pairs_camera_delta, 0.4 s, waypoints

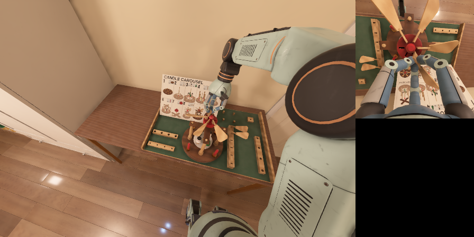R 160 -41 571, -18 77 61, -76 -51 41, 1, tips 0 -7 146, 11 7 146, -6 3 146. Base. Camera 743, 0 -59 -80

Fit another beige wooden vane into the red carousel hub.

position x=+3 y=+1 z=+6 grip=-1 thumb thumb_x=+0 thumb_y=+7 thumb_z=-4 index index_x=-9 index_y=-6 index_z=-5 middle middle_x=+8 middle_y=-4 middle_z=-5 | base forward=+0 left=+0 turn_left=+0.0
